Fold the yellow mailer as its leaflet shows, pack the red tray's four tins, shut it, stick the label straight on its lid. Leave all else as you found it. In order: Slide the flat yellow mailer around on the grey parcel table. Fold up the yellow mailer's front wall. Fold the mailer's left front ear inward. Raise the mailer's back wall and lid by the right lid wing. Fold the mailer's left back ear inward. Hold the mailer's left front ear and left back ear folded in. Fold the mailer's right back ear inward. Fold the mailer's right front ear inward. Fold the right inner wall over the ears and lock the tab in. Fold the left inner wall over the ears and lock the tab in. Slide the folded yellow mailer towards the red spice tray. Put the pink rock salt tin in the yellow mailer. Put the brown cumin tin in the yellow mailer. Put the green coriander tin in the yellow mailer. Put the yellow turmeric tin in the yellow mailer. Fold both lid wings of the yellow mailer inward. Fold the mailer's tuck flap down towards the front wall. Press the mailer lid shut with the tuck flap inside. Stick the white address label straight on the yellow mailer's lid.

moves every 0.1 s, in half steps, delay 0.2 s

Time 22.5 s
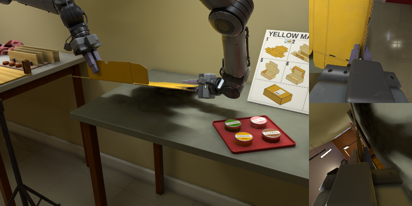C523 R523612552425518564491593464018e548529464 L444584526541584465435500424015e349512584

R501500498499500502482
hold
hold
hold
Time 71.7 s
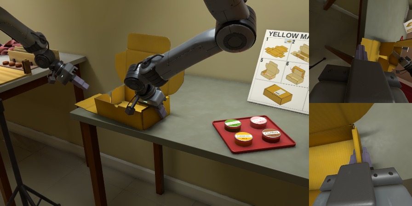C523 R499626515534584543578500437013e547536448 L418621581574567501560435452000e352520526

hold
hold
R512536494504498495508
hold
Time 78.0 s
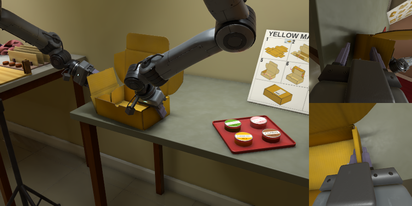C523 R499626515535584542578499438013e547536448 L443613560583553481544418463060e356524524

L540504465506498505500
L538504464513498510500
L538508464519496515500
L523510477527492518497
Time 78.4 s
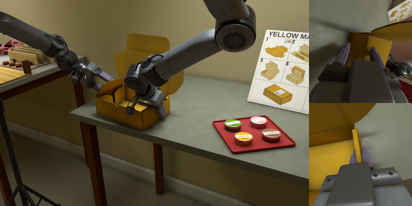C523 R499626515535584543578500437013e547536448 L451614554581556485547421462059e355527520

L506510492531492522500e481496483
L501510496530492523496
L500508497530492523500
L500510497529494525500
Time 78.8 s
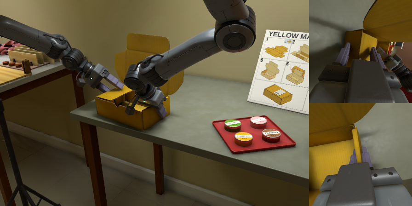C523 R500626515535584542578499437013e547536448 L456615549574567500559435451060e351528515

L497514498526496528490
L498520496524498531493
L498520496521500531497
L495522496520502533500
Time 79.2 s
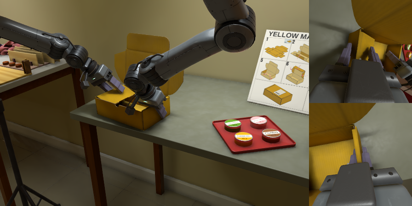C523 R499626515535584542578499437013e547536448 L456616549560577519571459443047e350528512

L494514501521502531496
L496520499515502529500
L495530496508500526500
L495536496500500523500
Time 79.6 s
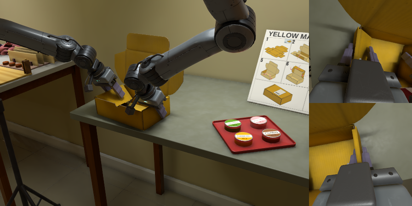C523 R499626515535584542578499437013e547536448 L456619549541585532577486438043e354532511

L495536496495500516500
L497524498495500509500
L496510499498500503478
L490500507
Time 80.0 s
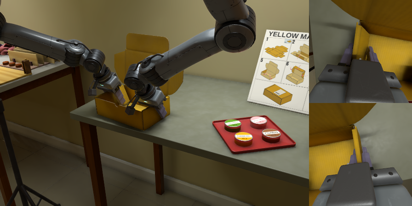C523 R499626515535584542578499438013e547536448 L455626548527591533578500437043e361536511

L482498514
L485498513
hold
L498500503502500501497
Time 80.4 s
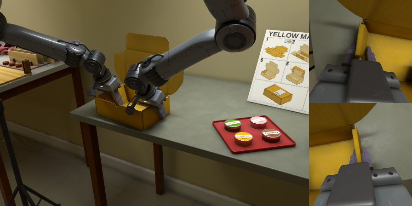C523 R499626515534584543578500438013e547536448 L454627549526591531578499437025e361536511

L498498503502500501490
L496498502502500501490
hold
hold
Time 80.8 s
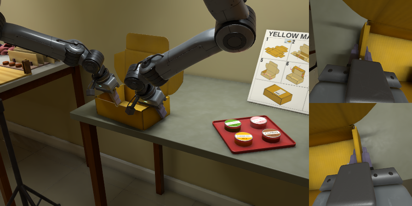C523 R499626515534584542578499438013e547536448 L452627550526591531578499437014e361536511

L501500498500502500495
hold
L501500498498502499504
Le498496506
hold
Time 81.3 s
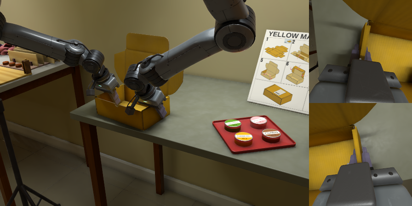C523 R499626515535584543578499437013e547536448 L452627550525591532578501437013e361536512

hold
hold
hold
L502500501508500493506
L502502504517500485500
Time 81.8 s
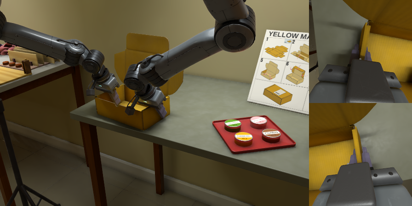C523 R499626515535583543578499437013e547536448 L452627550525591532578500437013e361536512

L504502508522502481506
L503504510523502480500
L500514510519500485506
L499526512514500488500
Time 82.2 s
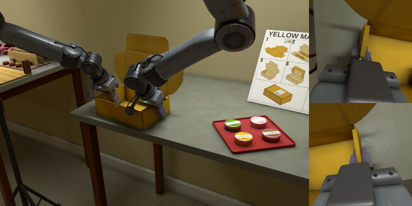C523 R499626515535583543578499437013e547536449 L453627551530588537578500437014e359535512

hold
L497528508
hold
hold
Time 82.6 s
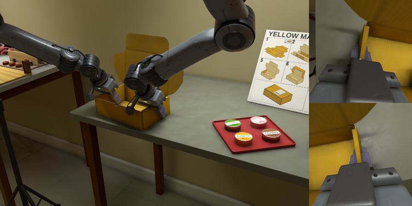C523 R499626515535583543578499437013e547536448 L453627552533585541578500437014e359535511

hold
L497528508508500493508
hold
hold
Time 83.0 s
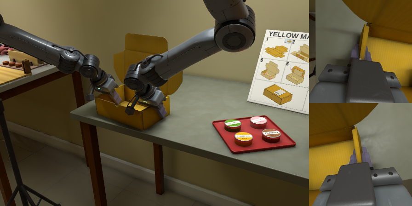C523 R499626515535583543578499437013e547536448 L454627552534585542578500437013e359535511

hold
hold
hold
hold
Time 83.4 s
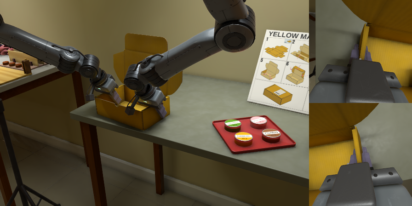C523 R499626515535583543578499437013e547536448 L454627552534584542578500437014e359535511

L497530508508500493510
L497532508508500493507
hold
hold
hold
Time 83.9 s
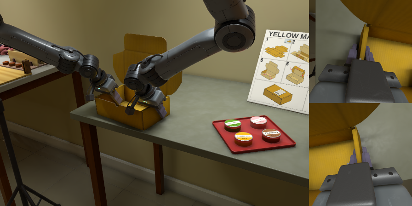C523 R499626515535583542578499437013e547536448 L454626552534584542578500437024e358535511

hold
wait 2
R502510497 L498524506506502495495
R501508498 L499516504506502495490
R501506498 L500508503
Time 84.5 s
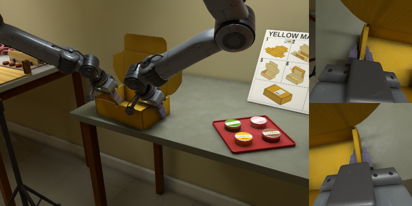C523 R499626515535583543578499437013e547536448 L454626552534584542578500437021e358535511

R505506496 L503502500
R525504487 L523502487506500495500
R548506477502496497500 L544500473506498495500e527518491
R566506470502494497500 L556502463504496495500e536522490
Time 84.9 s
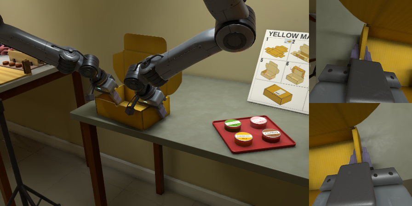C523 R500626515535583543578500437013e547536449 L454626552534584543578500437014e358535511

R566508470500494497500 L556504463504494495500e539526485
R561508473500494497500 L551504463504494495500e541526483
R561508473501494498500 L551504463504496495500e542524484
R564508473501494498500 L554504463504496495500e547522485
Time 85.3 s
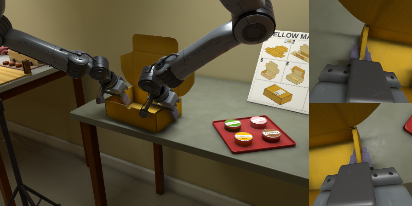C523 R510625510534583545580500440013e556531445 L464626545533583544580500439014e365540509

R561508473500494497522 L552504465504496495522
R539508482 L533504477505498496500
hold
hold
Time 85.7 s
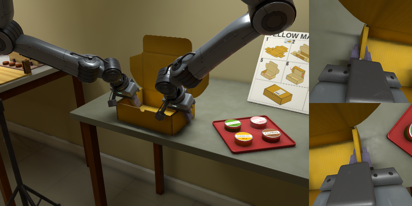C523 R524625504532583546582500443013e565525441 L475626537531584545582500443014e375544506

hold
hold
hold
hold
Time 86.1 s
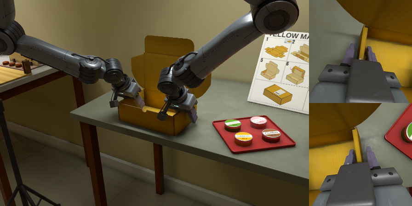C523 R524625504532583545582499443035e566524440 L476625537532583546582500443036e376545506

R494464488e515480509 L488462486
R489422479 L480418477
R495406474 L480406480501508496500
R510418467 L483420487501516496500
R543452460501500498500 L484448498500526493500e443464519
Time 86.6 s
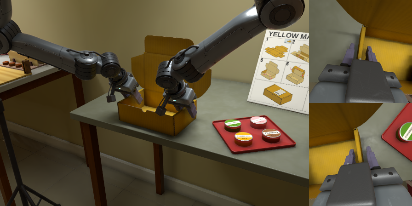C523 R523620502532583546582499443035e570520439 L475619535533582547582500443036e372543507

R575486452 L488474506500534490500
R590504448 L490488510500538490500
R592508449500500500504e530460428 L490492507499538492500
R594510456499500502500e522470399 L488494509499536492500
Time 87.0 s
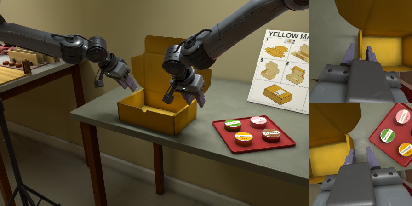C523 R532606492533582546583499444035e579508434 L471604533545580540570496428036e359536511

R596512467495498504515 L488494509497536490500
R599516493490496507500 L490494510499538489500
R597518514485494509513 L491494511500538490500
R595520525481494511500 L490494513499536492500
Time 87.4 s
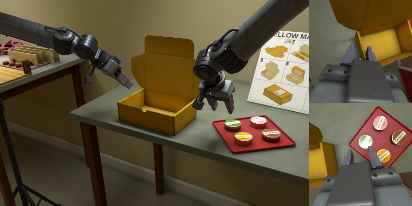C523 R552608483531584545583499444050e585500416 L468602535560576524546491412036e352527517

R590524531480494513509e507484533 L490492510499536492500
R578536532480494513500 L489490511500538490500
R563544526483494509500 L490488513500538490503
R535530514 L489484514499536492500
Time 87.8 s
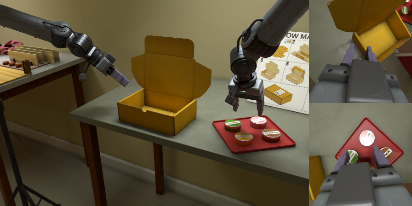C523 R573613488522591536586499448072e587494416 L466601537569572505519489403036e349521522

L489482514497536490504
L489476517497538490500
L489472521500538490505
L491462528500536490500
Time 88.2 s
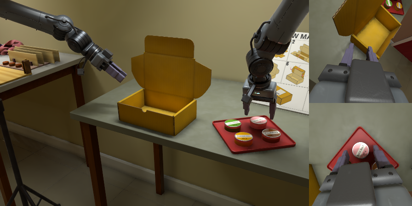C523 R582619492517594529587499451072e586496423 L464597540573566484490488401040e350516528

L490458530499536492504
R500500500499500502500 L493454535499538492500
L500454543499536492500
R502500501 L525466562500526493500
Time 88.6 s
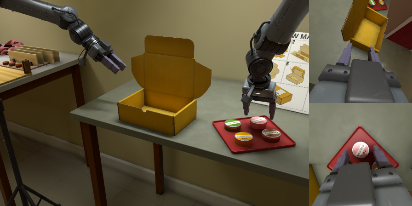C523 R582619491518594529587499451072e586496423 L461589546570561463462489408049e355512536

L545482573500514497500e595486553
L537492546498508499500
L513496515500502500500
hold
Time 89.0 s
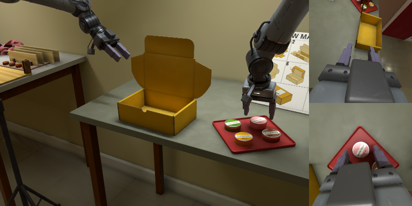C523 R582619491517594529587499451072e586496423 L466582559565557450444491418049e371508547

hold
hold
hold
L500502500
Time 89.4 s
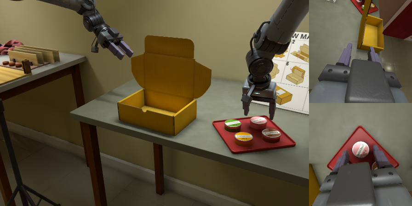C523 R582619491517594529587499451072e586496423 L467581561564557449443491418049e374508548

R500500500 L503502500
hold
hold
hold
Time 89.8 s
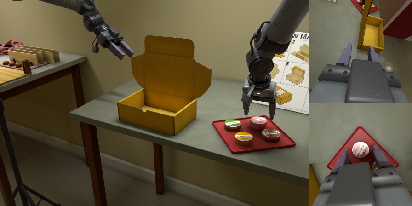C523 R582619491517594529587499451072e586496423 L468581561564557449443491418049e374508549

R500514500500500500495
R500530500500498500500
R498536499
R500532500501498498495
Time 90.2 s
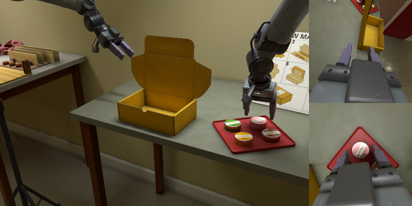C523 R582619492517594529587499451072e586497423 L468581561564557449443491418049e374508549

R500518500
R499504502500500500500
hold
R501500498500500500495
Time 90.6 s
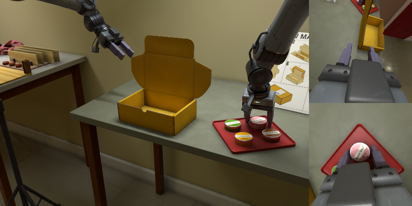C523 R582626491517594529588499452062e584501425 L468581561564557449443491418049e374508549

hold
R500500500500500500495
R500500500
R500500500500500500495
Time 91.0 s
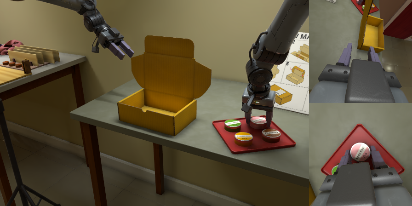C523 R582626491517594529588499452057e584501425 L468581561564557449443491418049e374508549

hold
R500500500500500500495
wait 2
R488460496
R473424489e518456466
R444432477e514462468
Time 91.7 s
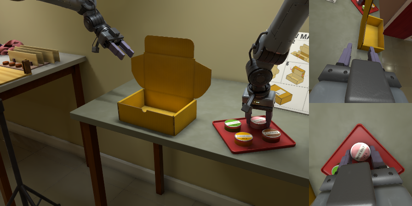C523 R582625491517594529588499452054e584501425 L468581561564557449443491418049e374508549

R414462467e505486476
R397478466e500502487
R397478476
R401476497
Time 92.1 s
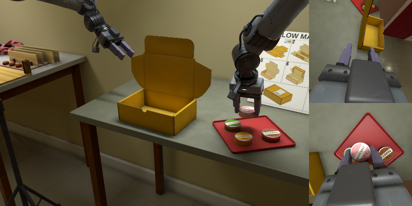C523 R567613486517594529588499452054e587494418 L468581561564557449443491418049e375508549

R403476519
R404476540e485528569
R407478552
R413484561
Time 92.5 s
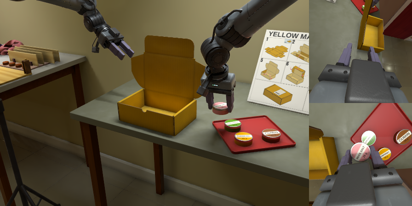C523 R545607486517594529588499452054e586498422 L468581561564557449443491418049e374508549

R414492563e453546595
R416496567e443544597
R416498569e435542591
R418502568e428538584
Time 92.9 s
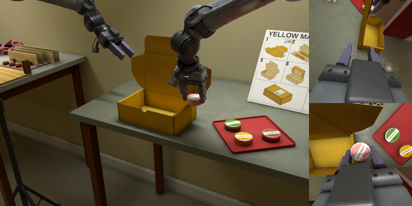C523 R526604500517594530588499452054e578506442 L468581560564557449443491418049e375508549

R418502568e422534579
R416500569e418538563
R419504566e417542549
R429526556500500500504e426532541
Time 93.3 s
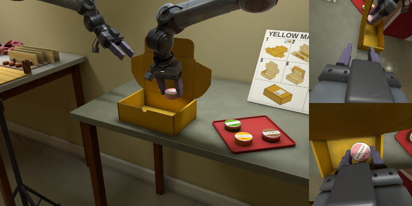C523 R507604515517594529588499452054e563515461 L468581561564557449443491418049e375508549

R444550543e436520534
R471578525e457516517
R492594507e472516504
R504578498e483512499
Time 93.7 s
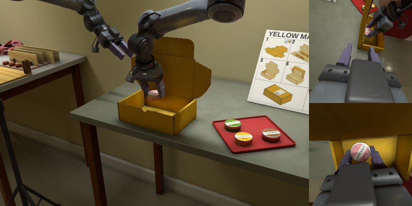C523 R493612527517594529588499452054e546522470 L468581561564557449443491418049e374508549

R504550498502500501512
R503524500
hold
hold
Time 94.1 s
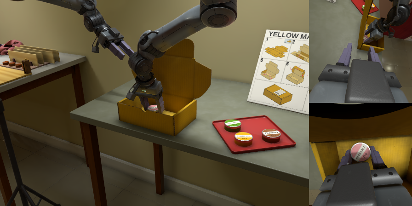C523 R493626527517594529588499452054e540525471 L468581561564557449443491418049e374508549

hold
hold
hold
hold
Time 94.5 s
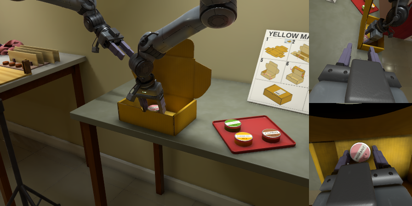C523 R493628527517594529588499452066e540525471 L468581561564557449443491418049e374508549

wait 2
R500452500
R501406498e530482498
R513396493e532490484
R527412481e536504467
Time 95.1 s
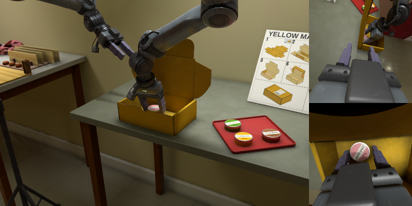C523 R492623527517594529588499452066e542525470 L468581561564557449443491418049e374508549

R554448456
R576482437
R588498429
R588502429e578470424
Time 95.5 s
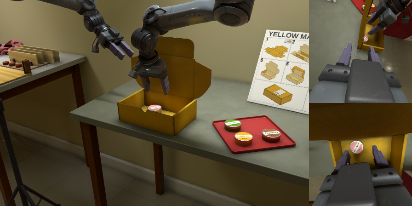C523 R499605522516594529588500452066e552523464 L468581561564557449443491418049e374508548

R585502429e577460423
R585502432e569456417
R586504430e563452412
R586506430e554448410
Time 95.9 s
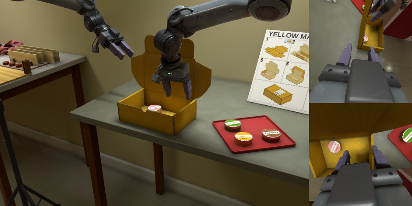C523 R515605508517594529588499452066e569517447 L468581561564557449443491418049e374508549

R587510436e544448410
R591514441e535450416
R594518443e525454421
R594518446500500500503e517458425
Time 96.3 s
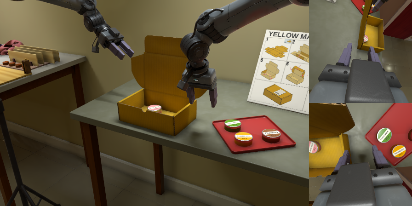C523 R537606491517594529587499452066e581506427 L468581561564557449443491418049e374508549

R595516449e512460436
R598516454500500500504e507464445
R602516460e505468454
R599518463500500500505e502474464
